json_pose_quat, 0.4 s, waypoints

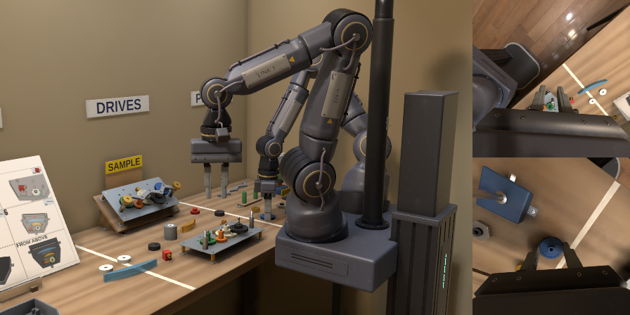R 355 -79 14, 0 0 -100, -54 84 0, 46. L 181 401 221, 0 0 -100, 74 68 0, 23. Camera -516 1254 524, 59 -78 -20, -80 -60 0
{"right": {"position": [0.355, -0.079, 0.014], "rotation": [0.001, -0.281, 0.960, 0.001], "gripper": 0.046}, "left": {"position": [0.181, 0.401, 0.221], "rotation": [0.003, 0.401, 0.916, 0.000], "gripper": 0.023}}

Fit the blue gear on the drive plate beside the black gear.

{"right": {"position": [0.352, -0.062, 0.094], "rotation": [0.000, -0.349, 0.937, 0.001], "gripper": 0.036}, "left": {"position": [0.181, 0.400, 0.221]}}
